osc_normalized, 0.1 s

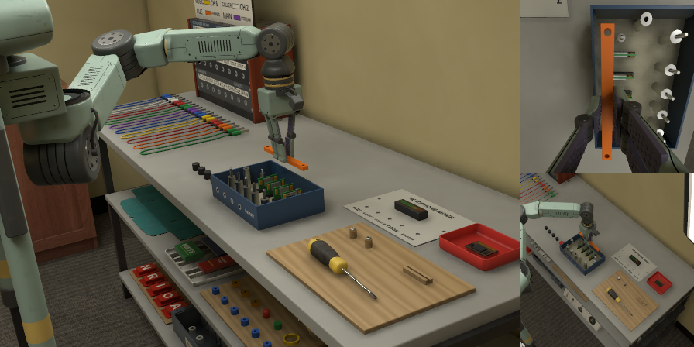R 708 28 113, 1 0 -100, -100 5 -1, 13. Base. Camera -8 -1182 576, 44 83 -34, 86 -50 -8

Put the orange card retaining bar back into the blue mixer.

[-0.017, 0.000, -0.040, 0.000, 0.000, 0.000, 0.88, 0.000, 0.000, 0.000]
